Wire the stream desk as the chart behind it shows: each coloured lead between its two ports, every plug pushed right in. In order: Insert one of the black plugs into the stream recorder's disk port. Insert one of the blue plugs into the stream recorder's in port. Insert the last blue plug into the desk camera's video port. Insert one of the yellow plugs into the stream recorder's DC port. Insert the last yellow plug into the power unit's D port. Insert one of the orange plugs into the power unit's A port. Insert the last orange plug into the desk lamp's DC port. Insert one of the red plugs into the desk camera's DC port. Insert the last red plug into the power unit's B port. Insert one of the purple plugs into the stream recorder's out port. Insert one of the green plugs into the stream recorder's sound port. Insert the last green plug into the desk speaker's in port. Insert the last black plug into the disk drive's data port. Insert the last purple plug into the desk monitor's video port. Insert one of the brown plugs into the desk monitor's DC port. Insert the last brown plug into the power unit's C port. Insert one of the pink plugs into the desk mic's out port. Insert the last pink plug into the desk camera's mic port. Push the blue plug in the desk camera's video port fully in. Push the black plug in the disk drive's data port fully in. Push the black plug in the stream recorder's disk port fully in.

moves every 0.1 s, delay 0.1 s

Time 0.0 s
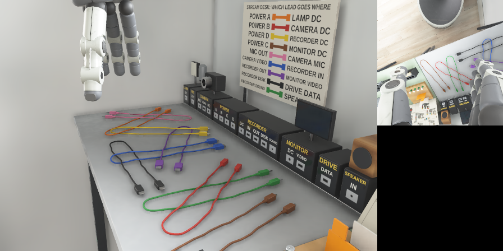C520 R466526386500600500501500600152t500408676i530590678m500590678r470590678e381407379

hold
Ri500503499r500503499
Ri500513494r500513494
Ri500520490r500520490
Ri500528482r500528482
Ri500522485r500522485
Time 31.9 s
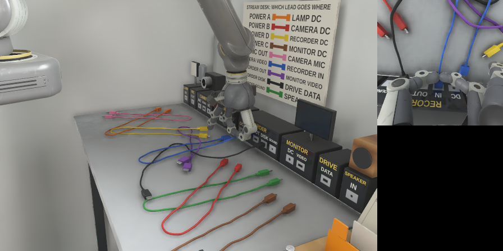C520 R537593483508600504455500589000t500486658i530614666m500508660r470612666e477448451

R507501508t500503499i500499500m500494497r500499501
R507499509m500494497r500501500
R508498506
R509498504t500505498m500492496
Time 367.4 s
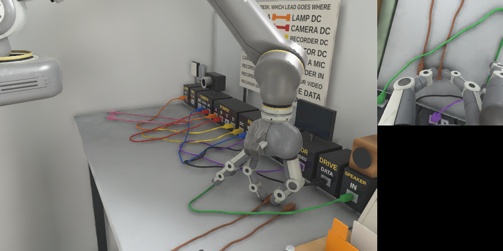C520 R543596406500600500422500563007t500483675i530613666m500513677r470613666e484463453

R500489500i500492505r500492505
R500483500i500492505r500492505
R499478502i500492505r500492505
R496475510501502500500
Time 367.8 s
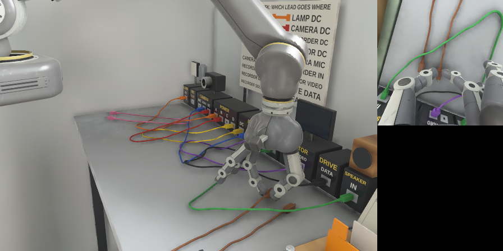C520 R543590407500600501422499563007t500483675i530604672m500513677r470604672e482458453

R491475520502505500500e485476508
R488477531503509500500
R487481540504511499500
R499493541506513500500
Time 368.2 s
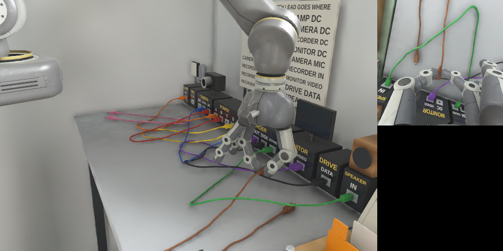C520 R539580417501600504429498570007t500483675i530599675m500513677r470599675e474447459

R519507536509514502500
R530516528509512502500
R530519521507509502500
R524517516505506501500
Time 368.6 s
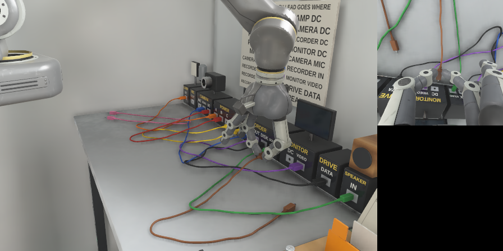C520 R547583433501599515444488582007t500483675i530599675m500513677r470599675e478455459

R519516512
R513513508
R508508504501500499500
R504503502
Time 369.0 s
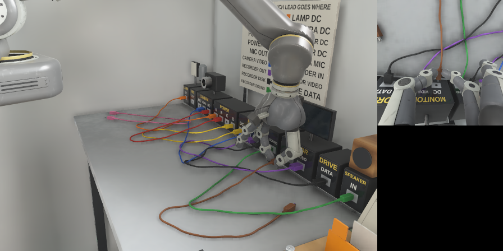C520 R555589438501598518447485583007t500483675i530599675m500513677r470599675e482462458

hold
hold
hold
R502499501497501499500
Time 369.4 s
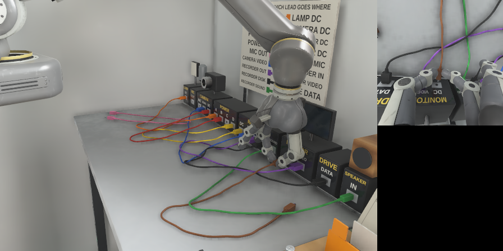C520 R555589438501598519447485583007t500483675i530599675m500513677r470599675e482462458

R504499503495502499500
R504499504494503499500
R505499504495503499500
R505499503497502500500
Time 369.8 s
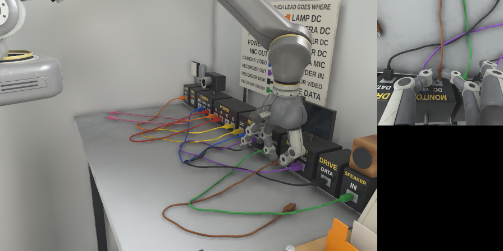C520 R557589439503599511450492586007t500483675i530599675m500513677r470599675e481463463

R505500503
R505501501
R504500500
R503500501
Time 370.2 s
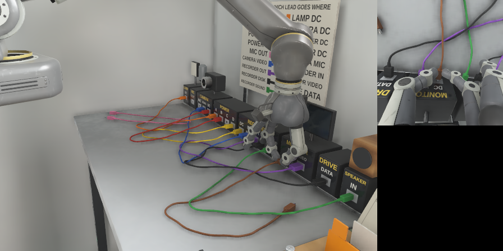C520 R558589440503599510451493587007t500483675i530599675m500513677r470599675e481464464

hold
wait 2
R504500501500499499500t500518492i500500499m500472486
R505500501t500519492m500471485
R506500502500499500500t500519491
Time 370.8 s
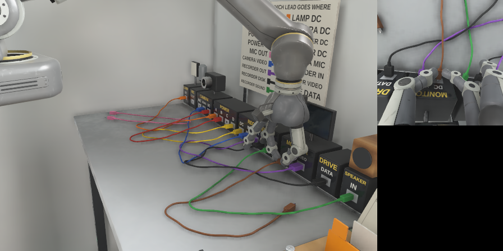C520 R559589440503599510449493586007t500483675i530599675m500513677r470599675e481464464

R508500502500498500500i500496501m500470484
R509501503501497499500
R509501504501497499500
R509501504501498499500
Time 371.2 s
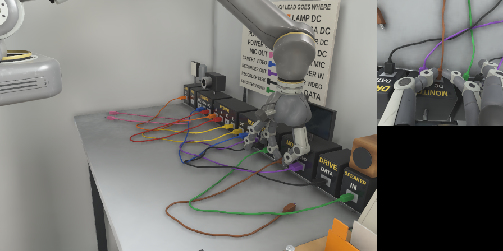C520 R560589440503599510446493584006t500484674i530595676m500514677r470600675e482465463

R508501504501498499500
R508500504
hold
hold
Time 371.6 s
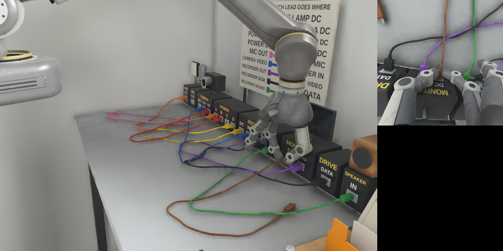C520 R561589440503599510443494582006t500485674i530595676m500514677r470600675e482466463

R503500503
R500501501500501500500t500513495m500476489
Rt500505498m500492497
Rt500499500m500501500
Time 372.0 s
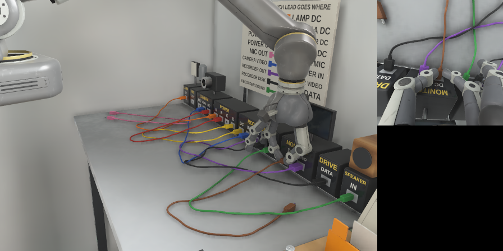C520 R560589440503599510444494582007t500484674i530595676m500514678r470600675e482465463

Rt500498500m500502500
hold
hold
R501500501t500498500i500502499m500500499r500502499
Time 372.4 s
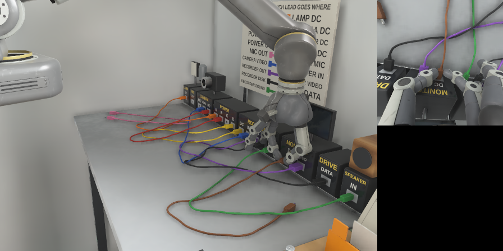C520 R560589440503599510444494582011t500484674i530595676m500518678r470599675e482465463

R500498500t500497500r500503498
R498495499
R492490496t500497501r500503498
R486486492t500500501r500501499
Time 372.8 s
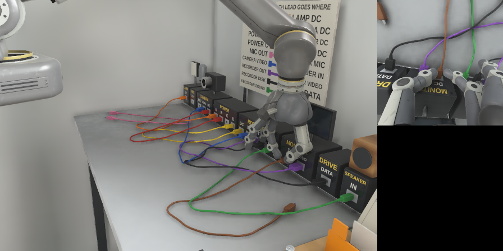C520 R560587440503599510444494582013t500482674i530596675m500518677r470601674e481464463

R483485483500497500500t500499501i500512494m500501500r500511493
R483488474499494501500t500497501i500516491m500503500r500516489
R489494464498490502500i500521488m500503501r500516489
R497499457497486502500t500496501i500514490r500513490e508501477
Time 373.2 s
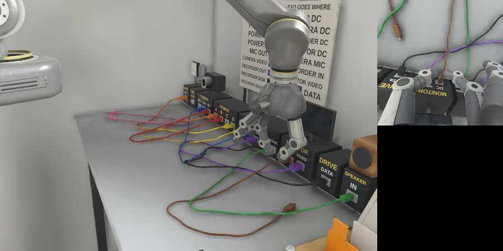C520 R552581428502600508436495577017t500479675i530611667m500520677r470615664e479456460

R500501453497484501500i500512491r500508493
R500501453497484501500i500506495r500506495
R500501454496485501500i500508493
R501501458496486500500i500505496
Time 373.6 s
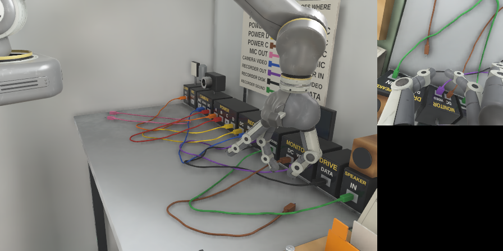C520 R552582407499600503420497559020t500477675i530621660m500521678r470624657e483459449

R500504470497490500500i500503497
R500506484499494499500
R500504494
hold
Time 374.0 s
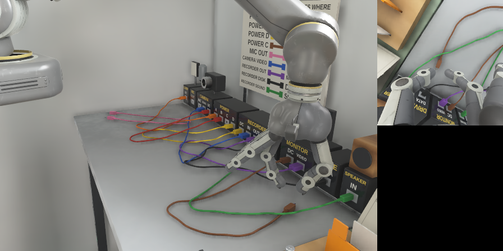C520 R552584398499600501413498550020t500477676i530624658m500521678r470625657e485461445

hold
R499506499499502500500
R498512498499504500500
R498517497500505500500
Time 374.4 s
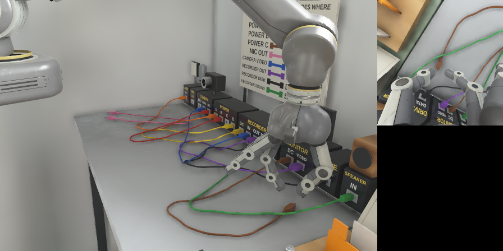C520 R552586398499600500414499552020t500477676i530624657m500521678r470625657e485462445

R498519497500506500500
R498519497
R499517499500502500500
R500511500
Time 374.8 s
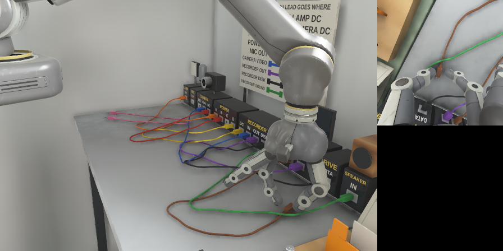C520 R551595397498600501418498558021t500477676i530624657m500521678r470625657e488468444

R500507500
hold
hold
Rt500503501m500495500
hold
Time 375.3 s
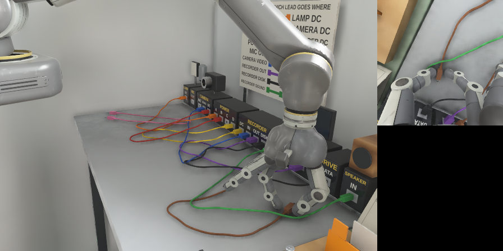C520 R552596397499600500419499558020t500478675i530624657m500521678r470625657e488469444

Rt500503501m500495500
Rt500504501m500495500
Rt500504500m500495500
Rt500505500m500498500
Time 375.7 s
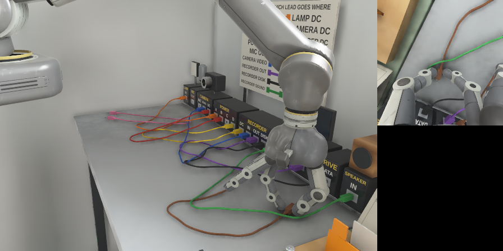C520 R552595396500600500419500558012t500480676i530624657m500516678r470625657e488469444

Rt500505498m500493497r500499501
Rt500511496i500494505m500483493r500494505
Rt500517493i500493506m500474488r500493506
Rt500518493i500493506m500473487r500492506
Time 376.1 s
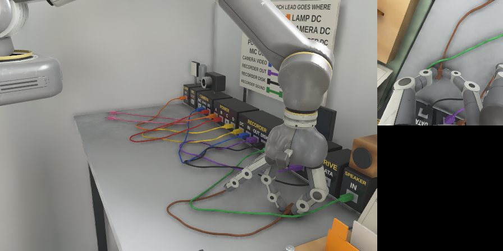C520 R552596396500600500419500558008t500482676i530622659m500513678r470622659e488469444

Ri500492506r500492506
R498503501i500492506r500492506
R498501501i500492506r500492505
R498497501i500492505r500492505
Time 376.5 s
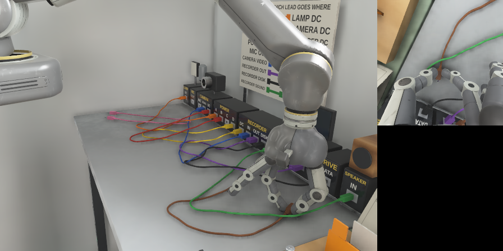C520 R552596396500600500419500558007t500482676i530614665m500513678r470614665e488469444

R498491501i500492505r500492505
R499483501i500492505r500492505
R499477501i500492505r500492505
R497474506r500491504
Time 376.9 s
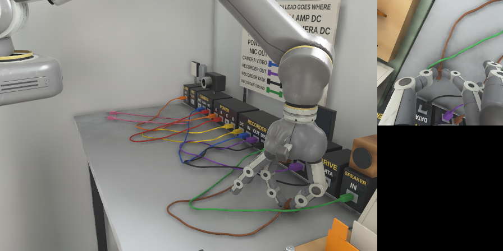C520 R551590397499600500418499558007t500483676i530604672m500513678r470603672e486464445

R493472514500501501500
R488471522500502500500
R484473528500503500500
R483474531500503501500
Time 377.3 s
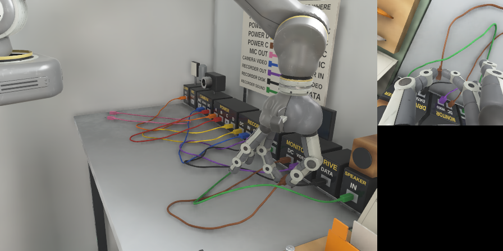C520 R548579403499600501419499559007t500483676i530599675m500513678r470595676e481456450

R483473532500503501500e477473520
R482473535500504501500e474473519
R480474537500504501500
R479478541500503500500
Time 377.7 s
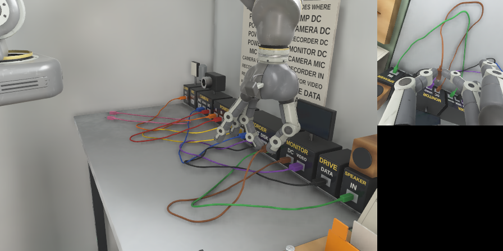C520 R539566419499600501423499564007t500483676i530599675m500513678r470595676e467441462

R479482544500503500500
R478485547500504501500
R477489549500504501500
R477494550500503501500
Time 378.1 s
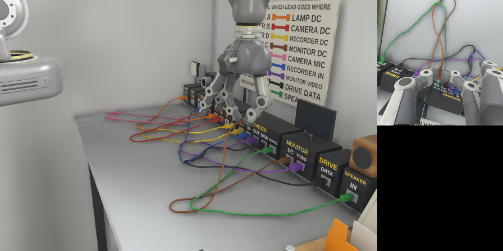C520 R529558439500600501427500568007t500483676i530599675m500513678r470595676e453432473

R477497551500503501500
R477500551500503501500
R477503552501503500500
R478505552501503500500
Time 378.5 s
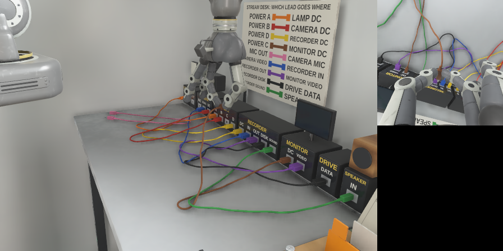C520 R519557462500600501431500572007t500483676i530599675m500513678r470595676e440429482

R479507552500503501500e481500516
R482510552500504501500
R485513552501504500500
R493519548501504500500
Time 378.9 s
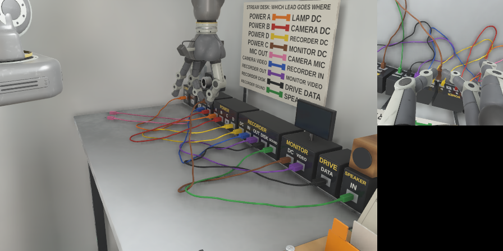C520 R511560483500600501434499576007t500483676i530599675m500513678r470595676e434429488

R505528540500505500500
R514534533500505500500
R517535528500505499500
R517532523501504499500
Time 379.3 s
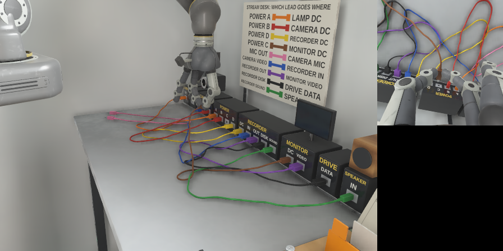C520 R513574503500600500441500581007t500483676i530599675m500513678r470595675e437444501

R516528519501504499500
R517524514
R516520510501501499500
R512514507
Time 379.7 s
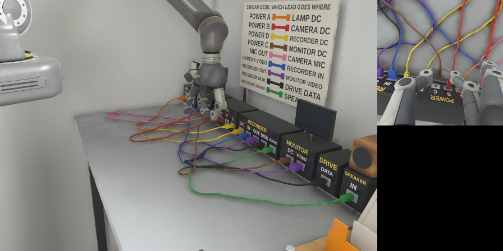C520 R520586511500600500445500583007t500483676i530599675m500513678r470595675e444456505

R508508504
R505503502
R502501500
hold
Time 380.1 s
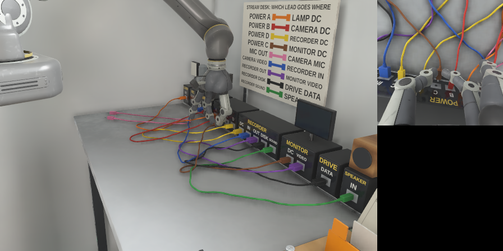C520 R523589513501600500445500584007t500483676i530599675m500513678r470595675e445458506

hold
hold
R502499500501502499500
R504498500502503499500
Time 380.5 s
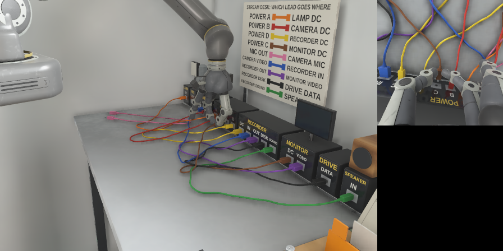C520 R523589513502600501446500584007t500483676i530599675m500513678r470595675e446458506

R505498500502503499500
R505498501502503500500
R504499502
R505500502
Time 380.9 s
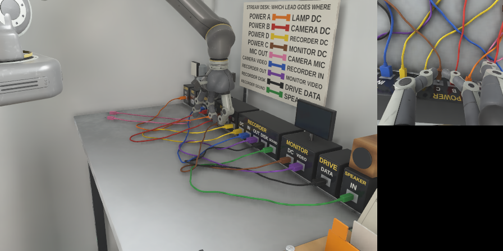C520 R525589513502600504449498586007t500483676i530599675m500513678r470595675e447458505

R504500502
R503500502
hold
R502500501
